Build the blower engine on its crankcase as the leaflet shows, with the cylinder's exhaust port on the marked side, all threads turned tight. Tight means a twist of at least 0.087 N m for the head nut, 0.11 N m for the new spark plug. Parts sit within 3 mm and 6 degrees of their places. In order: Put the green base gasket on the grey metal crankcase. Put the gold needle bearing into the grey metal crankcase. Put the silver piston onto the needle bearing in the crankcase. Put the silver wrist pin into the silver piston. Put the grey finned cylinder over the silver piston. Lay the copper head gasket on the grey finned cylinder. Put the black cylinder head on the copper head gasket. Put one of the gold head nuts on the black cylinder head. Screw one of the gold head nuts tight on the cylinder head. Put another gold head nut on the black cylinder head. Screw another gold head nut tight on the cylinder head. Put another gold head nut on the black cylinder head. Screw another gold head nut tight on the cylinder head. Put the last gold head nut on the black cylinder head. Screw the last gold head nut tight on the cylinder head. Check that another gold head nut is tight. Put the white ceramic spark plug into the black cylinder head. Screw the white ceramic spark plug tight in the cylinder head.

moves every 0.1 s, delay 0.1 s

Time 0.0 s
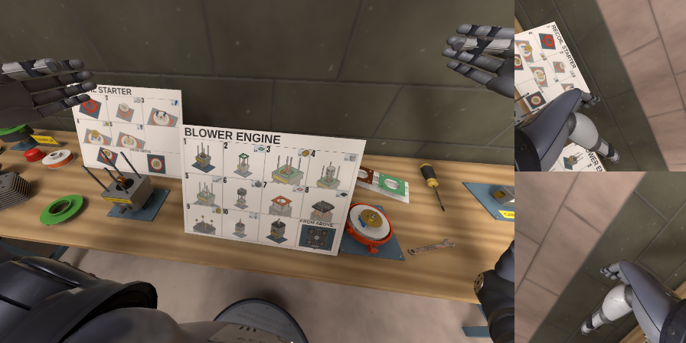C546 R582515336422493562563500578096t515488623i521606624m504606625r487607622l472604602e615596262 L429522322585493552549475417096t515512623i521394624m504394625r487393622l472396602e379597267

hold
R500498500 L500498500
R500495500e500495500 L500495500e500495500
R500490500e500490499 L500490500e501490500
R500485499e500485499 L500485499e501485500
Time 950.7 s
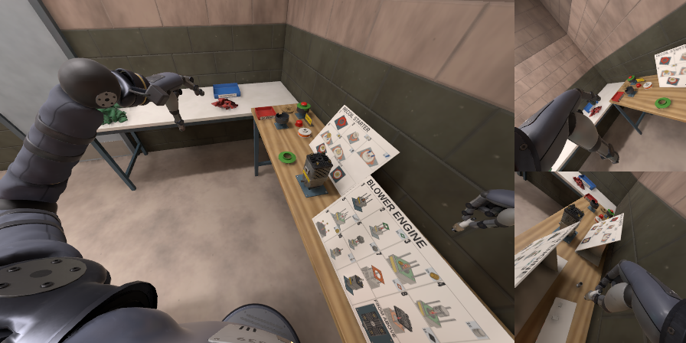C546 R639604308500600502489498599000t515538625i516558626m506545563r490543556l478542551e637555202 L453559365517588544469547417096t515513623i524394624m506394626r490460566l478461560e382579294

R471480547502502500500e505506545
R471480547501502500500e503501547
R472480547501503500500e499501549
R472480547502503500500
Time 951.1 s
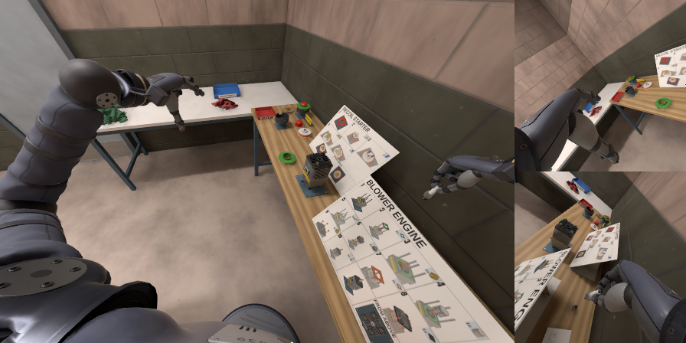C546 R626595329500600504493496600000t515538625i516558626m506545563r490543556l478542551e639558222 L453559365517588544469547417096t515513623i524394624m506394626r490460566l478461560e382579294

R471481547502503500500
R471485545
R470491544501502500500
R468497543501502500500
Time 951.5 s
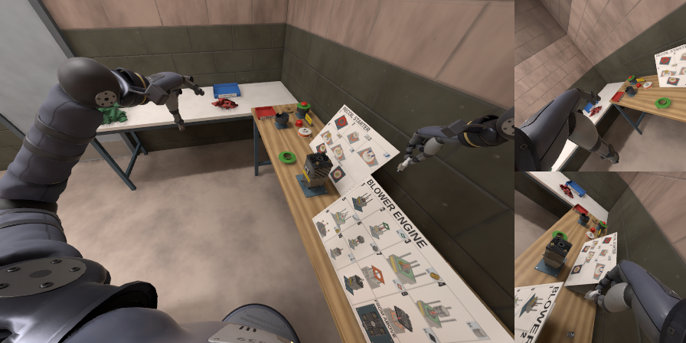C546 R613588349500600505497495600000t515538625i516558626m506545563r490543556l478542551e636558244 L453559365517588544469547417096t515513623i524394624m506394626r490460566l478461560e382579294

R466504542500502500500
R465511541e477500543
R464517539499501499500e474500541
R463521538499501499500
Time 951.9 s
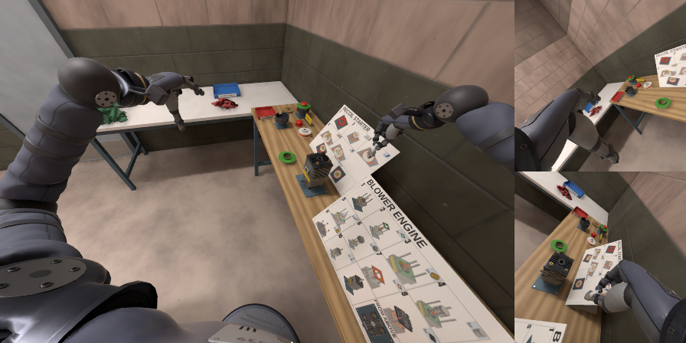C546 R598591368500600505499495600000t515538625i516558626m506545563r490543556l478542551e626558264 L453559365517588544469547417096t515513623i524394624m506394626r490460566l478461560e382579294

R462523538499501500500
R463523537499501500500
R464523537498501500500
R468523532
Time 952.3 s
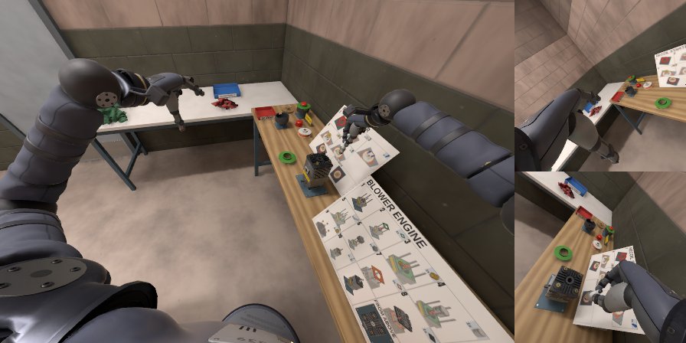C546 R582601384500600502501498600000t515538625i516558626m506545563r490543556l478542551e611561282 L453559365517588544469547417096t515513623i524394624m506394626r490460566l478461560e382579294

R475520525500501500500
R485517516500501499500
R492515509
R497514504
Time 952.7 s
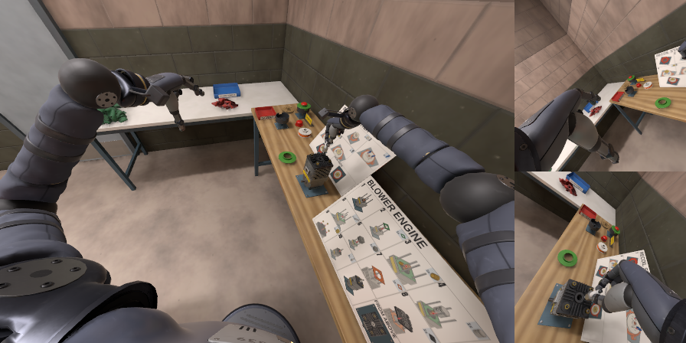C546 R572609394501600500502500600000t515538625i516558626m506545563r490543556l478542551e596564292 L453559365517588544469547417096t515513623i524394624m506394626r490460566l478461560e382579294

R499514501
R500511500
R500505500t503512496e501498500
R500501500e500496502
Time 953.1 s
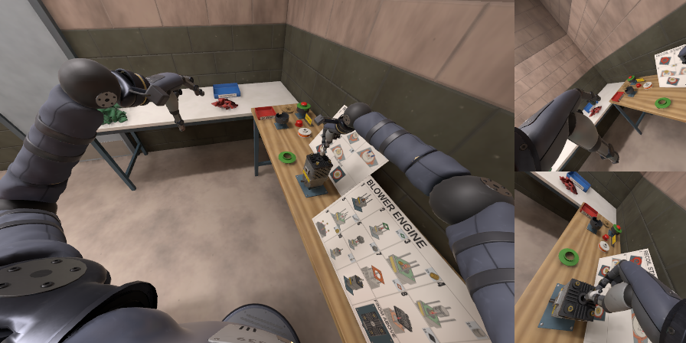C546 R571615395500600500502500600000t515538625i516558626m506545563r490543556l478542551e593566293 L453559365517588544469547417096t515513623i524394624m506394626r490460566l478461560e382579294

Re500499500
hold
hold
hold
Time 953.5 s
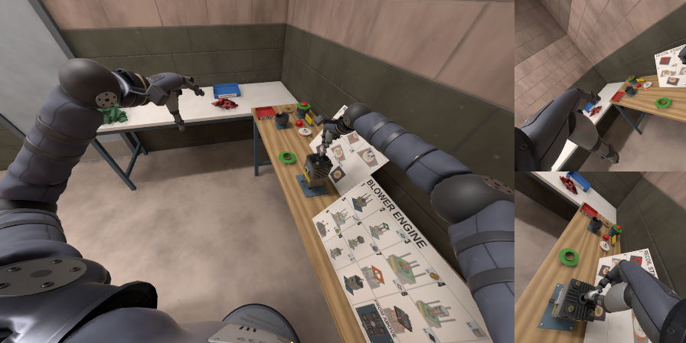C546 R571615395501600500502500600000t516538625i516558626m506545563r490543556l478542551e593566293 L453559365517588544469547417096t515513623i524394624m506394626r490460566l478461560e382579294

hold
R500504499501500500500
R500508498502500500500
R501508497502500500500
R501505498
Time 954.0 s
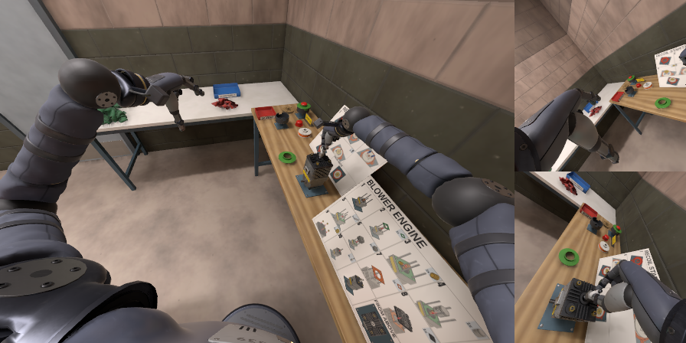C546 R571617394501600502502498600000t516538625i516558626m506545563r490543556l478542551e594567293 L453559365517588544469547417096t515513623i524394624m506394626r490460566l478461560e382579294

R500504499
R499504500
R500504500
R500504500
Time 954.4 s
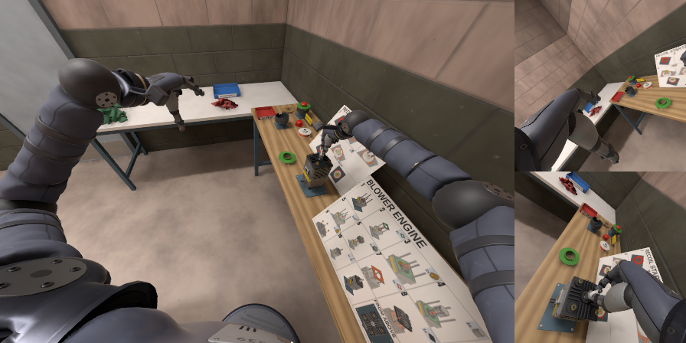C546 R571619394500600503502497600000t516538625i516558626m506545563r490543556l478542551e595568292 L453559365517588544469547417096t515513623i524394624m506394626r490460566l478461560e382579294

hold
hold
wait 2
Rt501506498i501494498m500500501r500500501l500500501
Rt500496500i500504500m500500502r500499502
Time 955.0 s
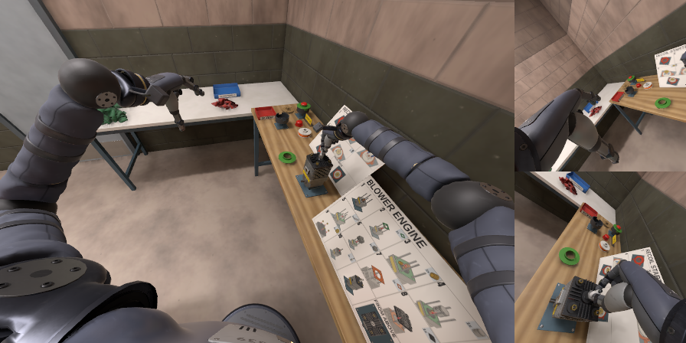C546 R571619394501600503502497600000t516538625i516558626m506545563r490543556l478542551e595569292 L453559365517588544469547417096t515513623i524394624m506394626r490460566l478461560e382579294

Rt499495500i501505500m500500503l500499502
Rt495497500i504503500r500499502l501499502
Rt492500500i508500500m500500502r500500502l501499502
Rt490504500i509496500m500499502r500500502
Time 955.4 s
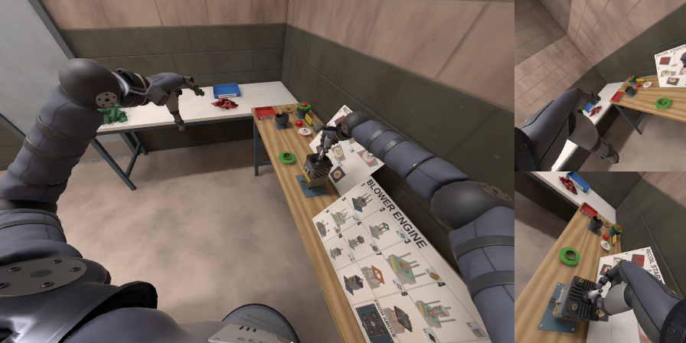C546 R571620394501600503502497600005t513534625i519562626m506545565r490542558l478541553e595569292 L453559365517588544469547417096t515513623i524394624m506394626r490460566l478461560e382579294

Rt494506500i506495500l500500501
Rt500508500i501493499m500500502r500500501l500500501
R500500500t507511498i496489497r500500501
Rt510512497i495487496
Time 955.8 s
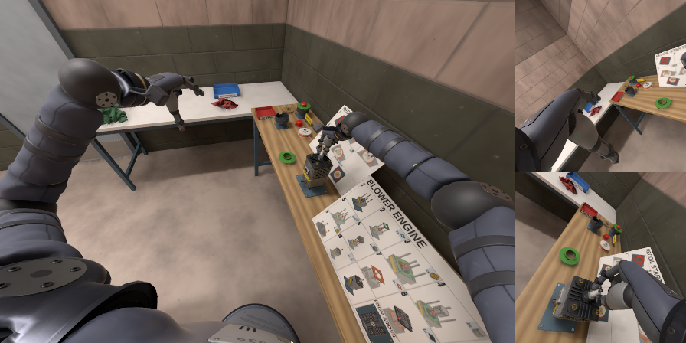C546 R571620394501600503502497600000t507540625i526555625m506545568r490542560l478541554e595569292 L453559365517588544469547417096t515513623i524394624m506394626r490460566l478461560e382579294

Rt511507499i496492498r500500501l500500501
hold
Rt510508498i497492497m500500501
Rt510509497i497491496
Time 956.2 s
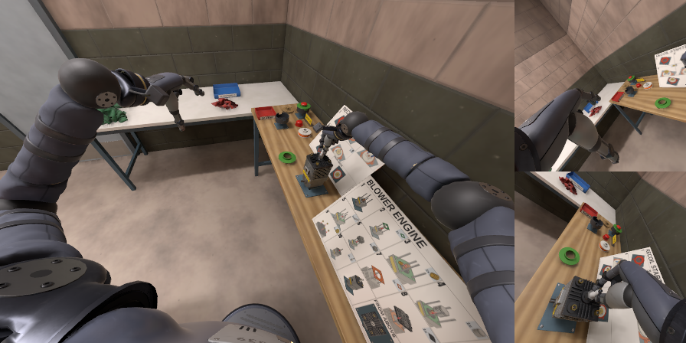C546 R571620394501600503502497600000t510540625i523555626m506545568r490542561l478541555e595569292 L453559365517588544469547417096t515513623i524394624m506394626r490460566l478461560e382579294

Rt510510496i497490495
Rt510511496
Ri498489496
Rt510513496i498488496
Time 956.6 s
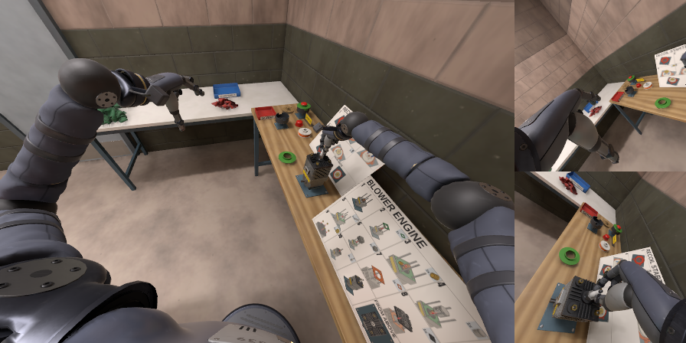C546 R571620394501600503502497600000t511539625i520556625m506545569r490542561l478541555e595569292 L453559365517588544469547417096t515513623i524394624m506394626r490460566l478461560e382579294

Rr500500501
Rt505498500i497501500
Rt504496500i498504500
Rt503496499i499505499
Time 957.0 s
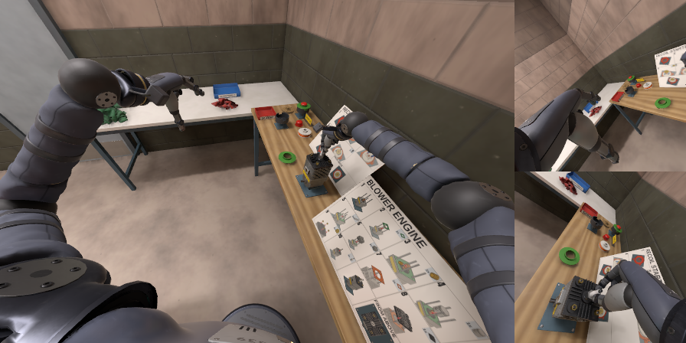C546 R571620394500600503502497600000t515537625i516558626m506545569r490542562l478541555e595569292 L453559365517588544469547417096t515513623i524394624m506394626r490460566l478461560e382579294

Rt499497499i503503499
Rt493499500i507501500
Rt489503500i509498500
Rt490505500i508496500
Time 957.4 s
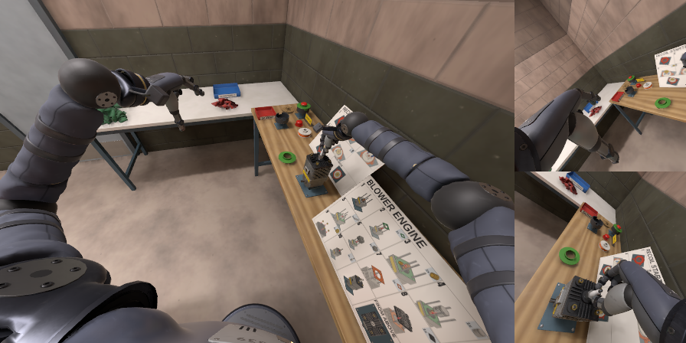C546 R571620394501600503502497600005t513534625i520562626m506545569r490542562l478541555e595569292 L453559365517588544469547417096t515513623i524394624m506394626r490460566l478461560e382579294

Rt497507500i504494500
Rt504510499i498490498
Rt509512498i495487497
Rt511508499i495491498
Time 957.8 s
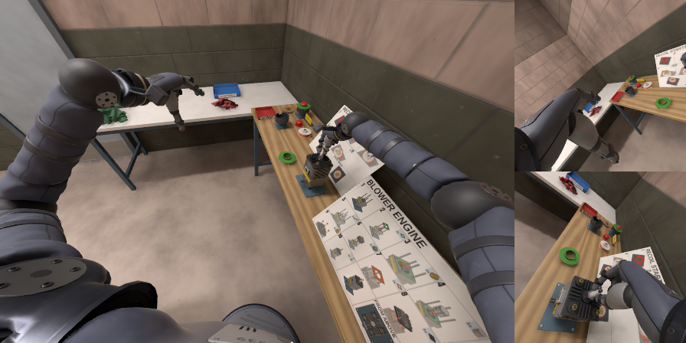C546 R571620394501600503502497600000t508541625i525555625m506545569r490542562l478541555e595569292 L453559365517588544469547417096t515513623i524394624m506394626r490460566l478461560e382579294

hold
Rt510508498i497492497
Rt510509497i498491496
Rt510510496i498490495
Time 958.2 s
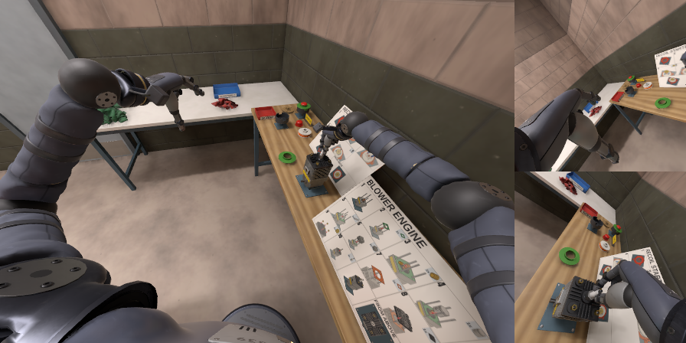C546 R571620394500600503502497600000t510540625i521556626m506545569r490542562l478541555e595569292 L453559365517588544469547417096t515513623i524394624m506394626r490460566l478461560e382579294

Rt510511496i498490495
Ri497489496
Rt509513496
Ri499488496
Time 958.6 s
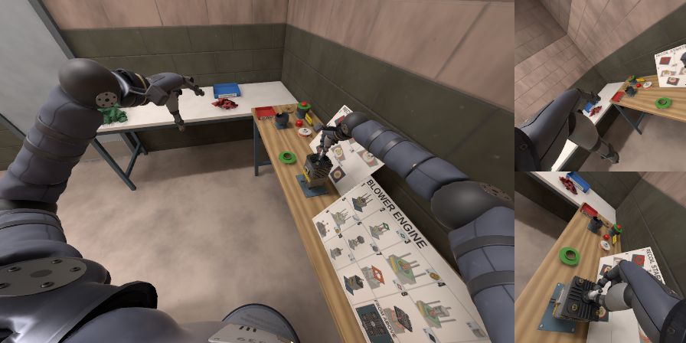C546 R571620394500600503502497600000t512539625i518557626m506545569r490542562l478541555e595569292 L453559365517588544469547417096t515513623i524394624m506394626r490460566l478461560e382579294

Rt504499500i498500500
Rt504497499i499503499
Rt504495499i499505499
Rt501497499i501504499
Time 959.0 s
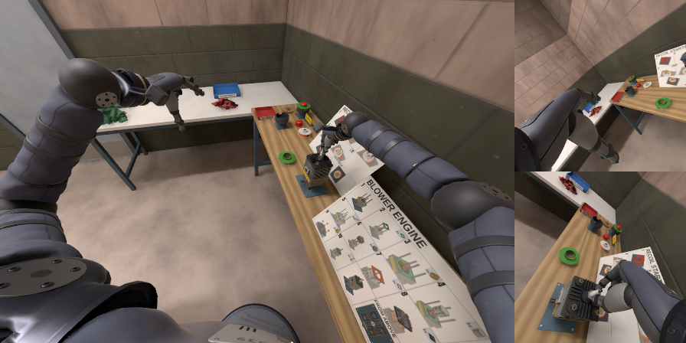C546 R571620394501600503502497600001t516536625i516559626m506545569r490542562l478541555e595569292 L453559365517588544469547417096t515513623i524394624m506394626r490460566l478461560e382579294

Rt495498500i505502500
Rt490502500i508498500
Rt489504500i509496500
Rt494506500i506494500
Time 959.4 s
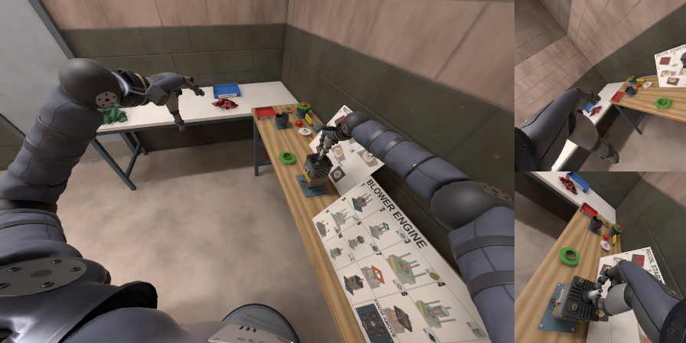C546 R571620394501600503502497600004t510534624i522561625m506545569r490542562l478541555e595569292 L453559365517588544469547417096t515513623i524394624m506394626r490460566l478461560e382579294

Rt501509500i500492499
Rt508512499i496488498
Rt510512498i495488496
Rt510507498i496492497
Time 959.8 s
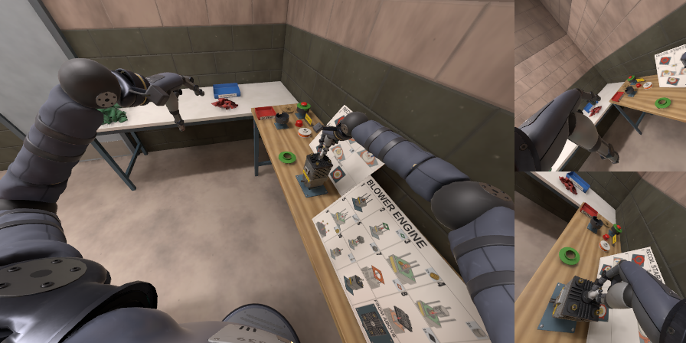C546 R571620394501600503502497600000t508542625i524554626m506545569r490542562l478541555e595569292 L453559365517588544469547417096t515513623i524394624m506394626r490460566l478461560e382579294

Rt510507498
Rt511508498
Rt510509497i497491496
Rt510510496
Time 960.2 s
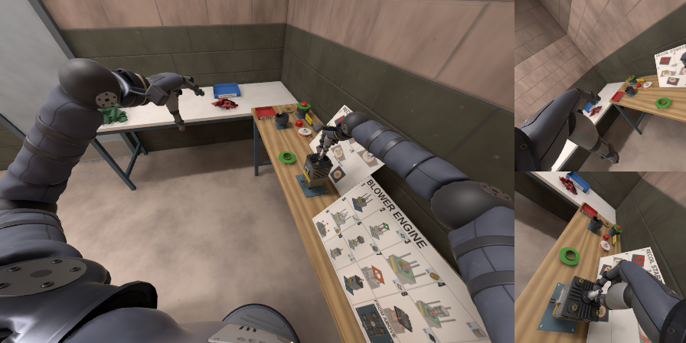C546 R571620394501600503502497600000t509540625i522555626m506545569r490542562l478541555e595569292 L453559365517588544469547417096t515513623i524394624m506394626r490460566l478461560e382579294

Rt510511496i497489496
Rt510512496
hold
hold
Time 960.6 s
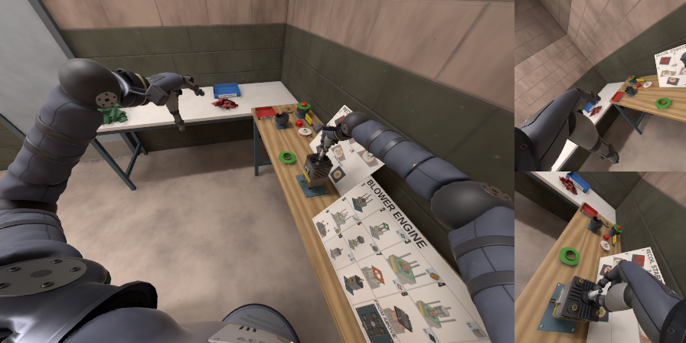C546 R571620394501600503502497600000t512539625i518557626m506545569r490542562l478541555e595569292 L453559365517588544469547417096t515513623i524394624m506394626r490460566l478461560e382579294

Rt505498500i498502500
Rt504495500i498505500
hold
Rt498497499i503503499
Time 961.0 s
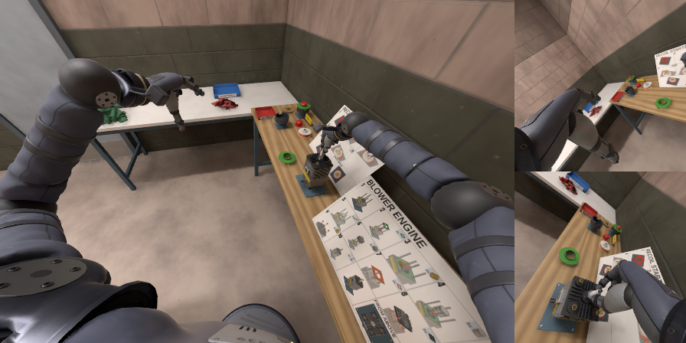C546 R571620394501600503502497600003t517535625i516560626m506545569r490542562l478541555e595569292 L453559365517588544469547417096t515513623i524394624m506394626r490460566l478461560e382579294

Rt492500500i507500500
Rt489504500i510497500
R500500500t491506500i507495500
Rt498508500i502493499
